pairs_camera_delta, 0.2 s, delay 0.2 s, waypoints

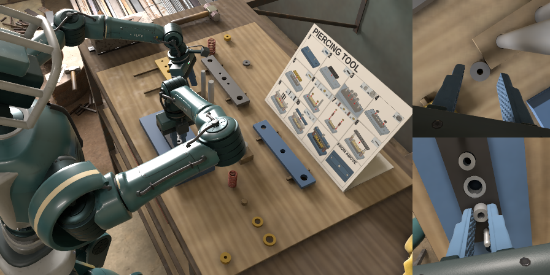R -82 8 1297, 0 64 77, 89 -35 29, 17. L -51 -170 1473, 25 68 69, -30 73 -61, 42. Base. Camera 1065, -1 -65 -76

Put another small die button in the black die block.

R: position x=+0 y=+1 z=+1 grip=-17 | L: position x=+2 y=+12 z=+12 rotation rx=+0.1 ry=+0.0 rz=+0.2 grip=+1 | base forward=+0 left=+0 turn_left=+0.0
